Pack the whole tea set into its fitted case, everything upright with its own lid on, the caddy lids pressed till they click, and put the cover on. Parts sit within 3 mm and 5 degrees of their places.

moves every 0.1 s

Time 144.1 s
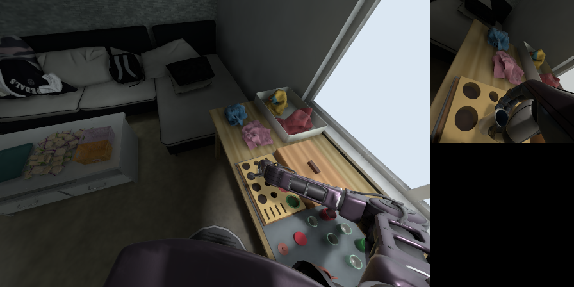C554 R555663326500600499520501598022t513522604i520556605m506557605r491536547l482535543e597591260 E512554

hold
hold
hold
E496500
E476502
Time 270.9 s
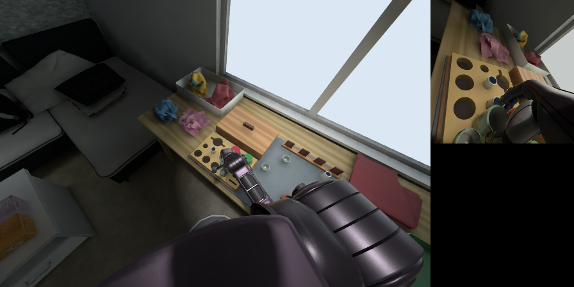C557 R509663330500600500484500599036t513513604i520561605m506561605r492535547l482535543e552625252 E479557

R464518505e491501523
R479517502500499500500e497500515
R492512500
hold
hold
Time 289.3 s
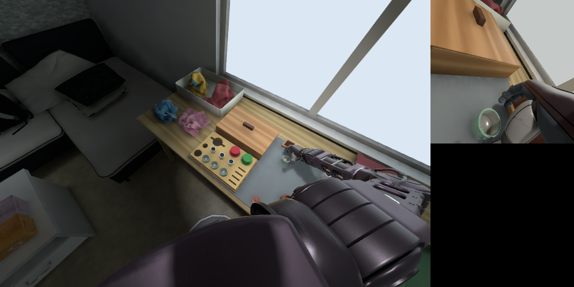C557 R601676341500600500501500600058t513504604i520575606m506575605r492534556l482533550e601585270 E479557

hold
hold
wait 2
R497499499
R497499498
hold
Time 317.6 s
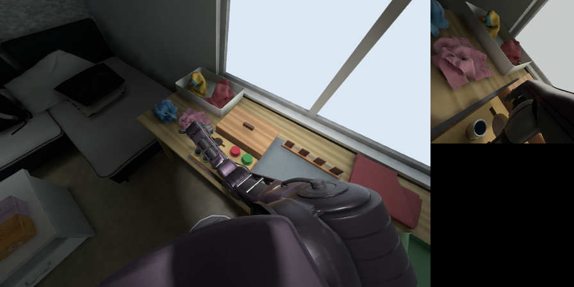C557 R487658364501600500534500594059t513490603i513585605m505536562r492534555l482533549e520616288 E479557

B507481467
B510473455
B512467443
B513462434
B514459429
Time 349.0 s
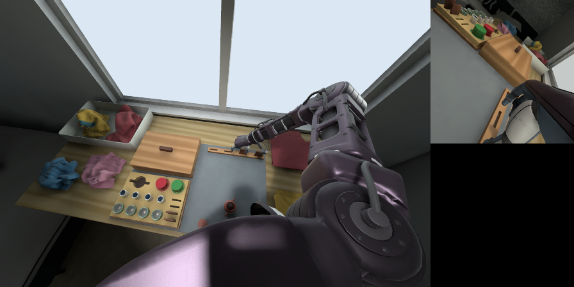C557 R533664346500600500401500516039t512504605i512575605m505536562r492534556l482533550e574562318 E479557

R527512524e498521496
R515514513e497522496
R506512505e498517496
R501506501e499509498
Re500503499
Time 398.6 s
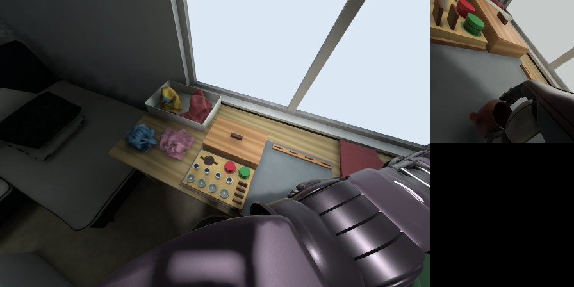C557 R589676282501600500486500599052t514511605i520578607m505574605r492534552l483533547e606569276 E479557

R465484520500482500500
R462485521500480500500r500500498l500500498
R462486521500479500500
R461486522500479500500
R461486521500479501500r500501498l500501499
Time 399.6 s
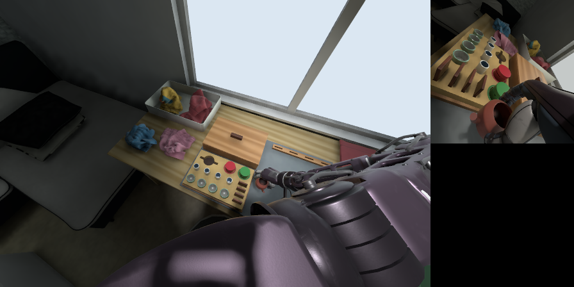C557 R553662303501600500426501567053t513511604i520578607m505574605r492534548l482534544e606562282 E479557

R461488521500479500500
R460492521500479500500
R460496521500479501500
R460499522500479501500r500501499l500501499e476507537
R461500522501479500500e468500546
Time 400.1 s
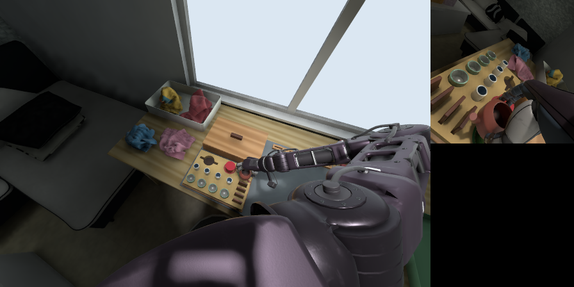C557 R534659313500600499407500537053t513511604i520578607m505574605r492534548l482534544e599566293 E479557

R461501523501479500500
R463501522500480500500
R465500522500481499500
R467500521501482499500
R467500519501482500500e447490533
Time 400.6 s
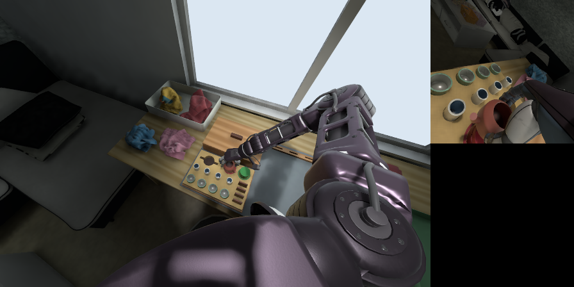C557 R516660324500600500400500504053t513511604i520578607m505574605r492535547l482535543e575561317 E479557

R465502519500481500500t498512498r499501500e450495525
R464504519500480499500e449502520
R463509520500480499500e448508515
R463511519500480500500e449514510
R466513517500482500500e459521503
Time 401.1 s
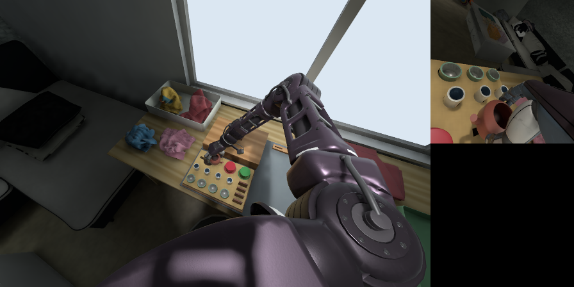C557 R499663334500600500405500470053t512511604i520578607m505574605r491536547l482535543e550562327 E479557

R472513514501486500500e469525499
R483515508501491500500e482525496
R492512503e492519496
R498507500
hold
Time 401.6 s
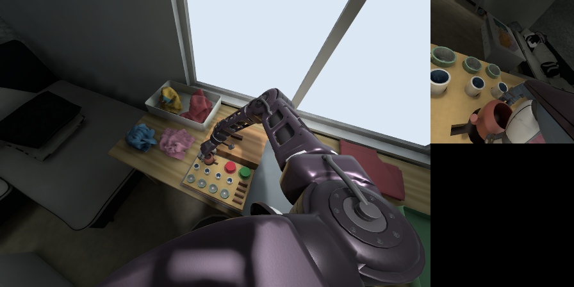C557 R491669339500600500410500456053t512511604i520578607m505574605r491536547l482535543e541572326 E479557

hold
Rt501512499
hold
hold
hold
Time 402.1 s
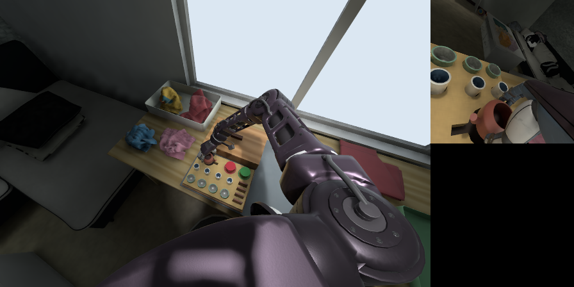C557 R491669339500600501410500457053t513511604i520578607m505574605r491536547l482535543e541572326 E479557

hold
hold
R500499499499499500500
R502500500498498500500
R502502500497497500500
R501504500e500510497
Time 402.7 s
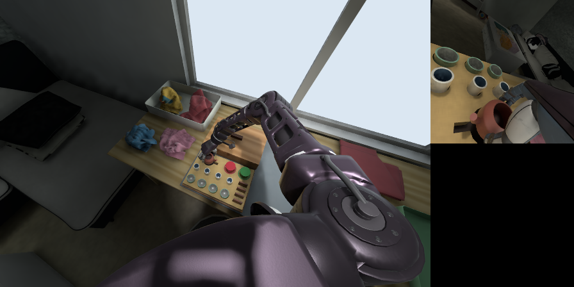C557 R492670339500600498411499454053t513511604i520578607m505574605r491536547l482535543e540573326 E479557

R500505499e502510496
R500505499e502509497
R500504499e502506497
R500505499e501508497
R500505499e500508497
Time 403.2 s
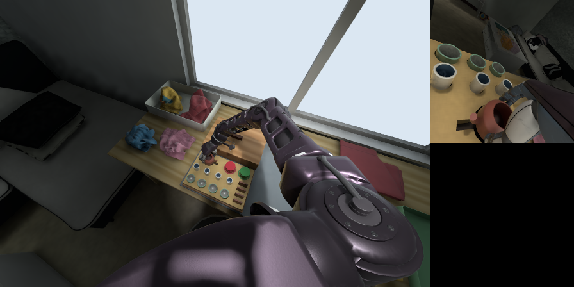C557 R492673339500600497411499454053t513511604i520578607m505574605r491536547l482535543e541578324 E479557

R499506499e499509497
R499505499e500508497
R500505499e501508497
R500505499e500507497
R500505499e499507497
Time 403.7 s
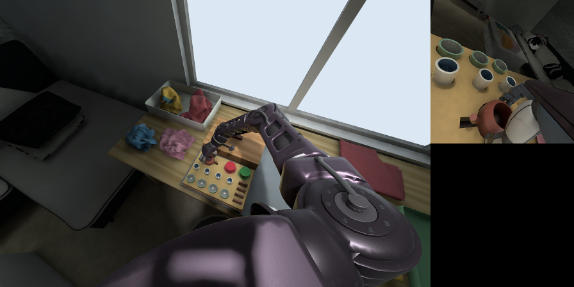C557 R492676339500600497411499454053t513511604i520578607m505574605r491536547l482535543e540582322 E479557

R499504499
hold
R499500499
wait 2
Rt499507499m500493499
Rt500501500m500499500
Rt500498500i500502500m500502500
Rt500496500i500504499m500504500
Rt500496500m500504500
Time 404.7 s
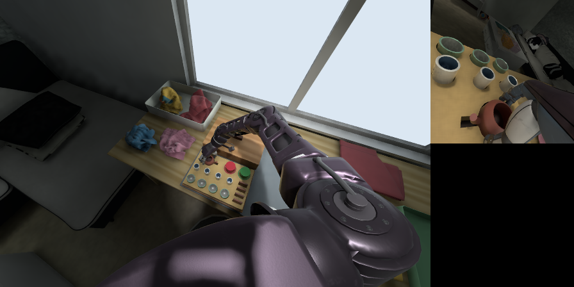C557 R492677339500600498411499454057t513509604i520580607m505576605r491536547l482535543e540583322 E479557

Ri500499500
Rt500492500i500499500r500500503l500500502
Ri500498499r500499503l500499503
Rr500498506l501498505
Rl500499503
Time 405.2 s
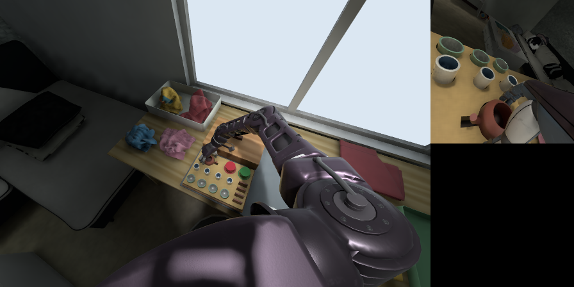C557 R492677339500600498411499454066t513500604i520579606m505579605r491535550l482534546e540583322 E479557

Rr500500503l500500503
Rt500499500r500500502l500500501
Rr500500502l501500501
R499499499l501500501
R499498499
R499495499502500499500l500500501
R500491499
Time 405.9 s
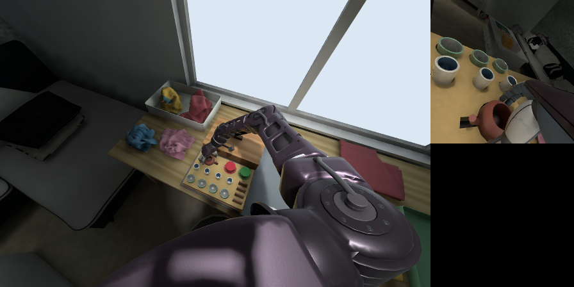C557 R492676339500600498411499454068t513499604i520579605m505579605r491534555l482533549e540582322 E479557

R500485499502500500500
R500483498
R499485499e509489504
R499490499e507495501
R499495499
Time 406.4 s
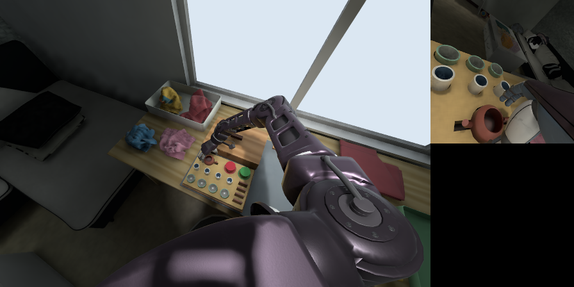C557 R492670339500600500411500454068t513499604i520579605m505579605r491534555l482533550e544576324 E479557

hold
hold
R504497494500502500500t500504500i500497500m500497500
R509494489500505500500t500512500i500488500m500488500
R519492478500509500500t500512500i500488500
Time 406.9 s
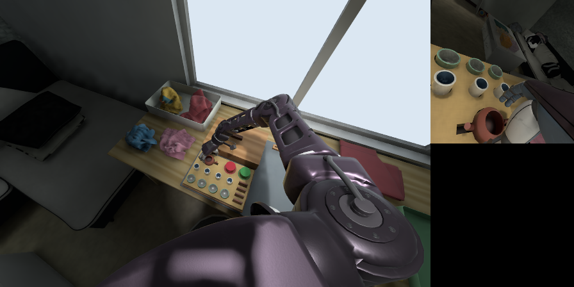C557 R494669337500600500410500457060t513503605i520575605m505576605r491534555l482533550e548574324 E479557

R529492469500514500500t500512500i500489500m500488500
R537492461500517500500t500511500i500490500m500489500
R541493456500519500500t500509500i500495500m500495500
R541494455500520500500t500503500i500495500m500495500
R541496455499520500500t500503500
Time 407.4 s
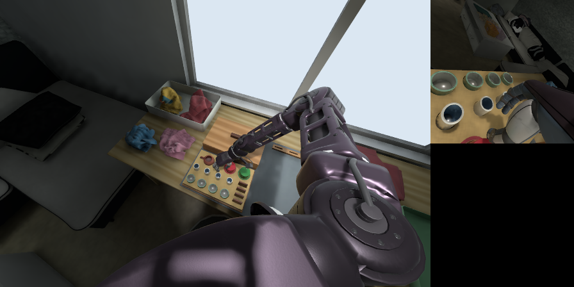C557 R511665319500600500401500484031t513518605i520561605m505561605r491534555l482533550e570566320 E479557

R542497455499520500500t500502499i500497499m500496499
R541497455500520500500t500502500i500499500m500499500
R540498455500520500500
R539500457500519500500e548507445
R540501458500519500500
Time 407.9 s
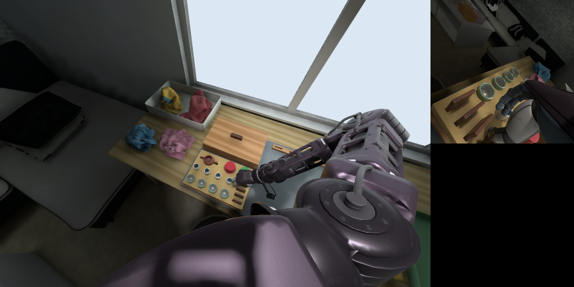C557 R531664297500600500402500519027t513520605i520559605m505559605r491534555l482533550e594568299 E479557

R542502459500519499500
R541509459500519500500
R538519460500518500500
R534526462499517501500
R529527466499515501500
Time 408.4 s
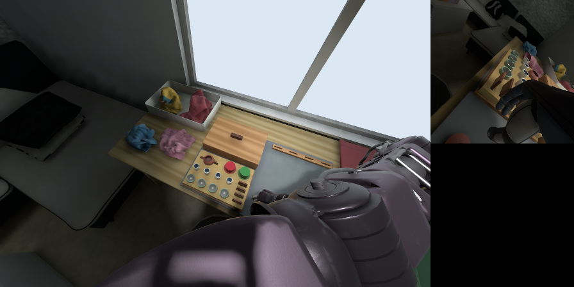C557 R551671278500600500413500549027t513520605i520559605m505559605r491534555l482533550e603570284 E479557

R520524476499510500500
R510520487500505499500
R503512496500502499500
R500505499
R499501500
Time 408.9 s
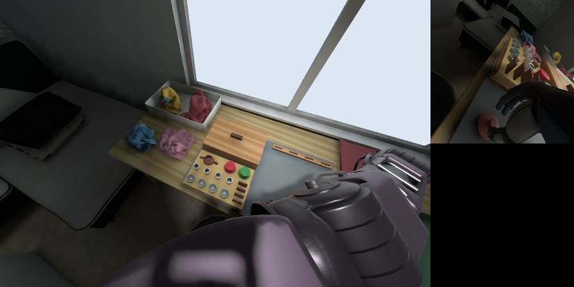C557 R557679271500600500418500558027t513520605i520559605m505559605r491534555l482533550e601577282 E479557

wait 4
R498500501
hold
hold
hold
R499500501
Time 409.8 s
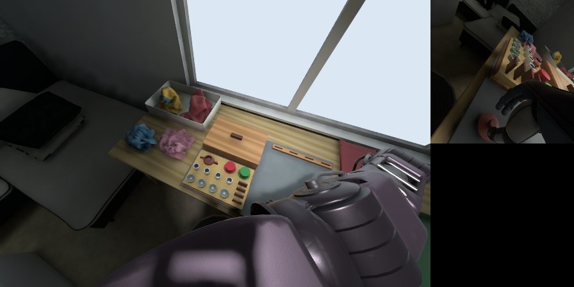C557 R557679271500600500418500557027t513520605i520559605m505559605r491534555l482533550e601577282 E479557

R500501501
R501503502e497502504
R500504501
R499505501
R499506500
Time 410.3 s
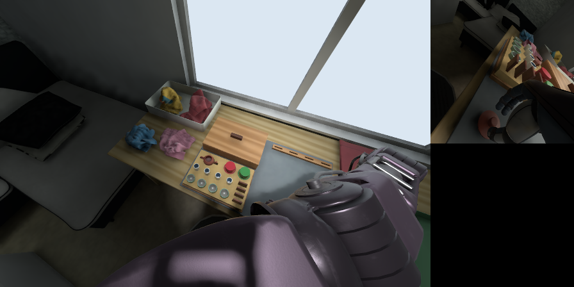C557 R557681272500600500418500557027t513520605i520559605m505559605r491534555l482533550e600579283 E479557

R499506500
R499506500
R499506500
hold
hold
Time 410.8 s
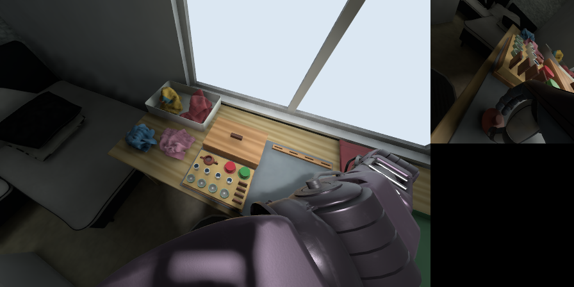C557 R557684272500600500418500557027t513520605i520559605m505559605r491534555l482533550e599581283 E479557

hold
Rt500505500i500495500m500495500
hold
Rt500505500i500494500m500494500
Rt500504500i500494500m500494500
Rt500504500i500494500m500494500
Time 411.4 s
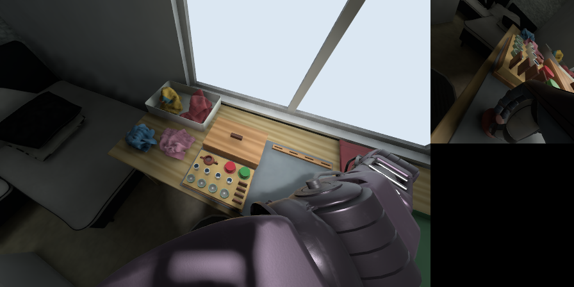C557 R557684272500600500418500557014t513526605i520552606m505552606r491534555l482533550e599581283 E479557

Rt500504500i500494500m500494500
Rt499505500i500494500m500494500
Rt499500500i500494500m500494500
Rt500504499i500498499m500498499
Rt501510497i499497498m500497498r500500499l501500499
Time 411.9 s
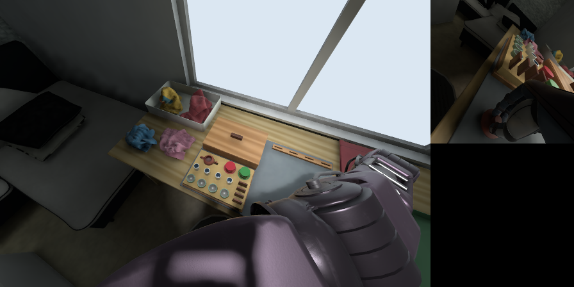C557 R557684272500600500418500557008t513526605i520546606m505547606r491534555l482533550e599581283 E479557

Rt502516495i499497498m500496497r500500497l501500498
Ri499495498
R499499500i499493498m499494497l501500498
R498494500t501513496r500500498l500500498
R496486502r500500498
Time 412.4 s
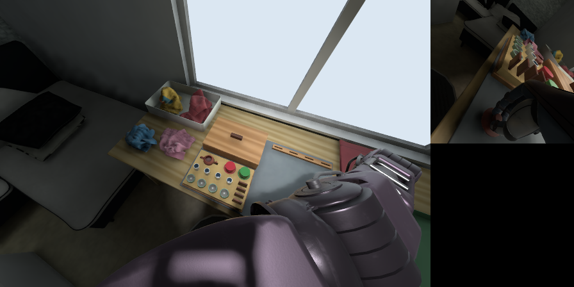C557 R557682272500600500418500557006t513529604i521548606m505547605r491534552l482533546e599581283 E479557

R489476510501502500500i498492497r500500498l500500498
R482469518501504500500
R473465526500506500500r500500498l500501498
R467464532500507501500
R464466535500507501500
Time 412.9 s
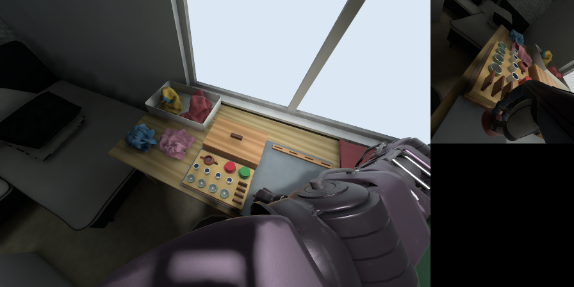C557 R546667283500600500423500564005t513529605i521547606m504547605r492534549l482534544e602571284 E479557

R463470536500508500500r500501498l500501499
R460481539500509500500
R457492541500509500500e481516524
R456498543500510500500e474521529
R456500543500510500500e471520530
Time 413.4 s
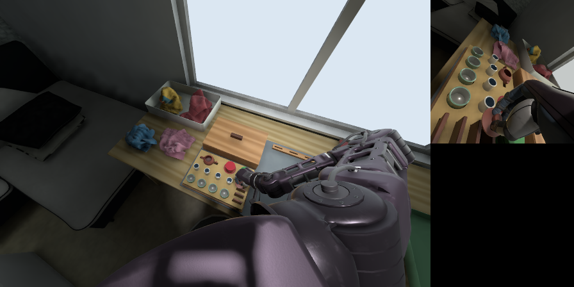C557 R526660303500600500434500575005t513529605i521547606m504547605r492535548l482535543e596574293 E479557

R456500543500510500500
R457500542500510500500
R456500543500510500500
R456500542501510500500e460513527
R456500542501510500500
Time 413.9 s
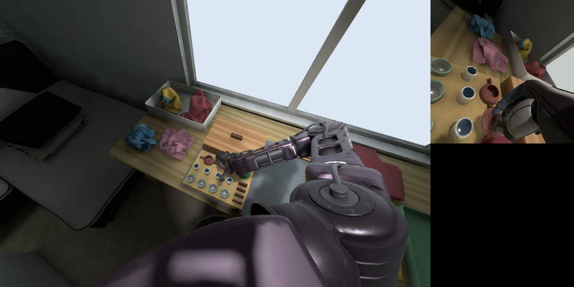C557 R505660325500600500448500585005t513529605i521547606m504547605r492535548l482535543e579583307 E479557

R458500541501509500500i497491497r500501499
R464504535500508500500
R472509527500506500500
R483513515500504500500
R493514506501502500500
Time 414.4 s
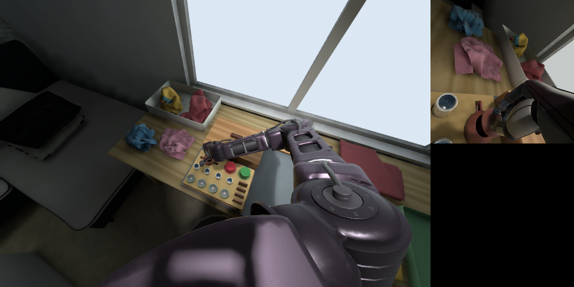C557 R491664339500600500457500590005t513529605i520547606m504546605r492536547l482535543e562588314 E479557

R499510500
hold
hold
Ri498491496m501496498r500501500
hold
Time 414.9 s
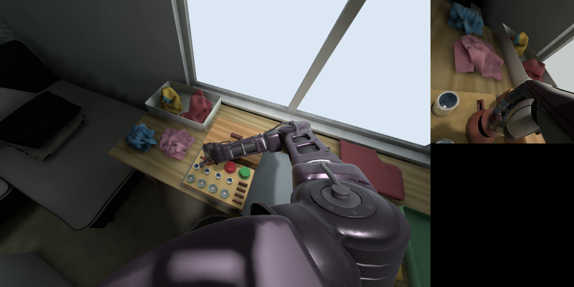C557 R491666339500600500458500591006t513529605i520547606m505547605r492536547l482535543e561589313 E479557

hold
hold
hold
R500499499
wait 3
R499501499
R499503499e498499502
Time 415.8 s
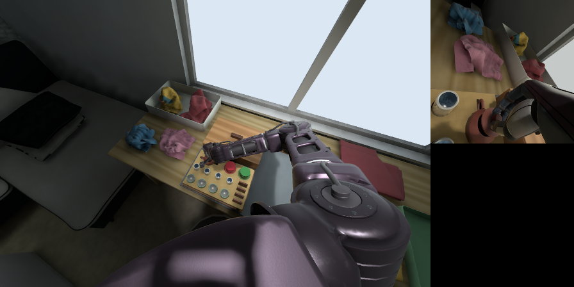C557 R491666339500600500458500591006t513529605i520547606m506547605r492536547l482535543e561589313 E479557

R500504499
R500505500
R500506499
R499505499
R499504499
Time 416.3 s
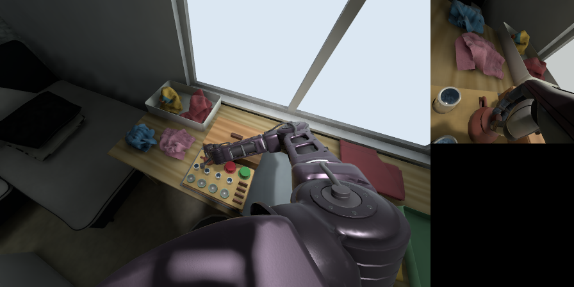C557 R492669339500600500458500591006t513529605i520547606m506547605r492536547l482535543e560590313 E479557

R499504500
R500503499
R500502499
hold
R499501499
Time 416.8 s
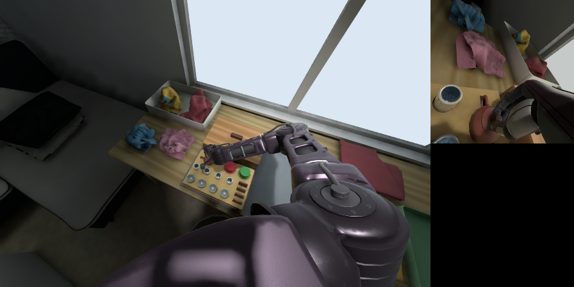C557 R492670339500600500458500591006t513529605i520547606m506547605r492536547l482535543e560591313 E479557

hold
hold
Rt502512496m499496499
Rt501506498i499496498m500498499
Rt500499500i500501500m500501500
Rt500498500i500503500m501503500
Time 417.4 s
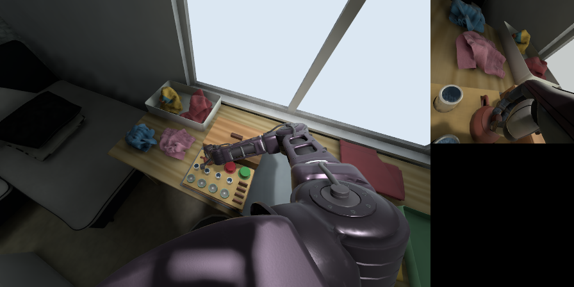C557 R491670339500600500458500591007t513528605i520548605m505547605r492536547l482535543e560591313 E479557

Rt500496500i500504500m500505500
Rt500491500i501510500m500510500r500499502l500499502
Ri500509500m500509500r500498503l500498503
Rt500497500i499506500m500506500r500498506l501498503
Ri499501500m500502500l501499504
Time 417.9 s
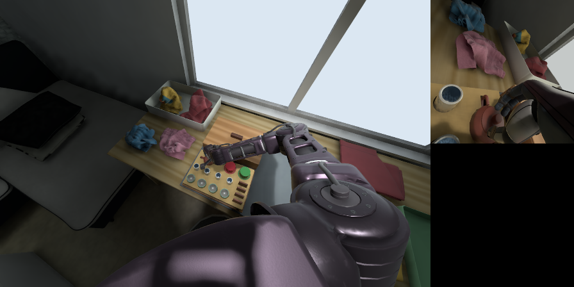C557 R492670339500600500458500591026t513520605i521558606m506558605r492534550l482533546e560591313 E479557

hold
Rm500499500r500500502
Rr500500502l500500502
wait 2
R499499499r500500501
R499497499
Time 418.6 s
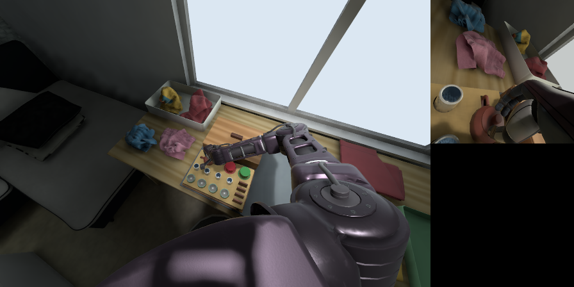C557 R491670339500600500457500591024t513521605i520558606m506557605r492534555l482533550e560591313 E479557

R499494499
R500489500
R500484500
R500483500
R499486499499500499500
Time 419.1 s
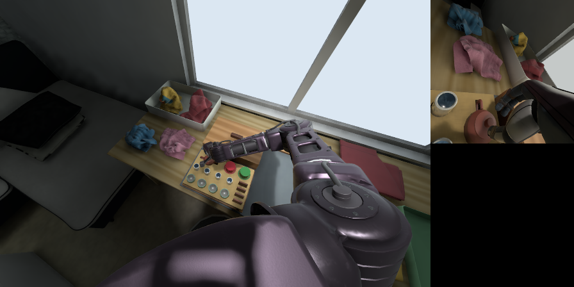C557 R492664339500600500458500591024t513521605i520558606m506557605r492534555l482533550e561588314 E479557

R499492499
hold
hold
R500499500m500501500
R504497502501498501500t499488500i500512500m500513500
R509494507501495501500t499476500i500524500m500525500
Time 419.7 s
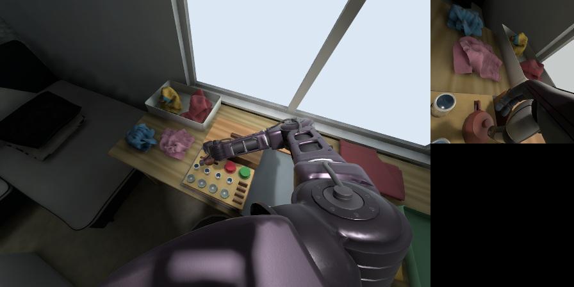C557 R492662339500600500457500590028t513520605i520559606m506560605r492534555l482533550e563587314 E479557

R518491515501490501500t500472499i500528499m500525500e518481502
R526490521500486500500m500519500e523473503
R534490527500482500500e525469502
R538492530500480500500e520468503
R539493532500479500500e512467506
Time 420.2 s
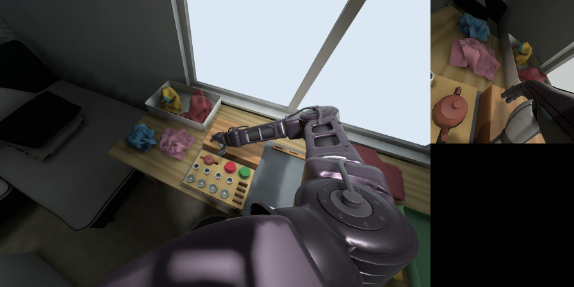C557 R506659350500600500436499577081t513492604i520587605m506587606r492534556l482533550e572575315 E479557

R538494531499480500500e500463512
R538496531500480500500
R538495534501481500500e475468520
R535498532501482500500e476486514
R530503524499484499500e482504507
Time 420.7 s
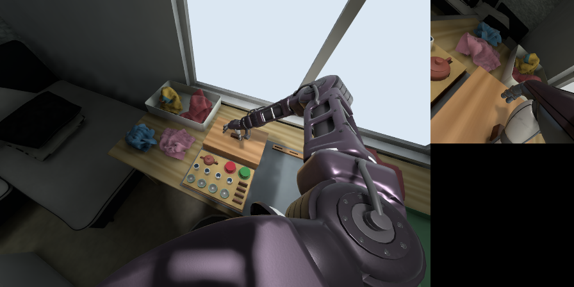C557 R525657367499600501414498551081t513491604i520587605m506587606r492534556l482533550e566560322 E479557

R520510513499489499500e490517501
R511512505500494499500e496519498
R503509500500498500500
hold
hold
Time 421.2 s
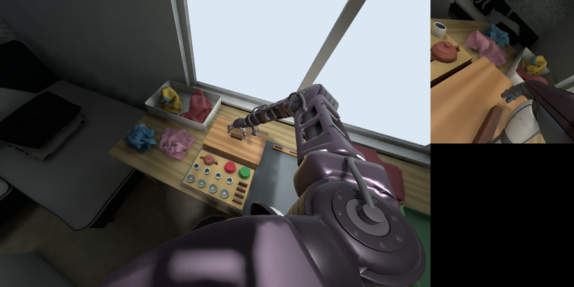C557 R530661370499600500409499542081t513491604i520587605m506587606r492534556l482533550e563566322 E479557

hold
R500499499
R501500499
R502501500500500499500
R501503500
R500505500
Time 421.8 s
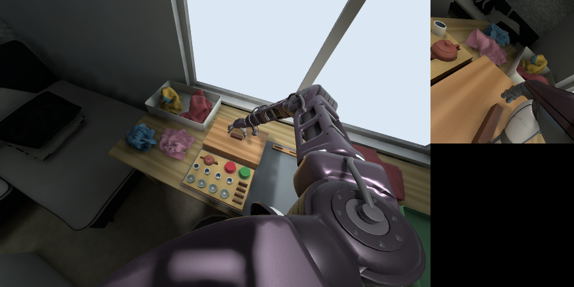C557 R531662371500600500409500542081t513491604i520587605m506587606r492534556l482533550e563567322 E479557

R500506499
R500506499
R499505499e501508497
R499505499
R500505498
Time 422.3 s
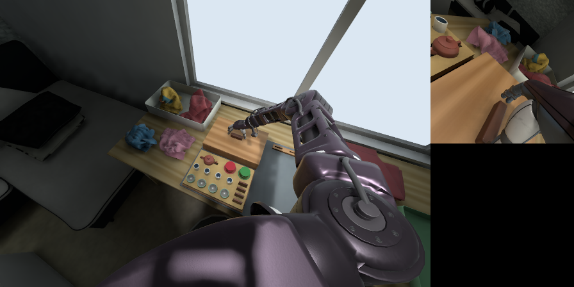C557 R531665371500600500409500542081t513491604i520587605m506587606r492534556l482533550e562570322 E479557

R499505499
R499504499
R499502499
hold
hold
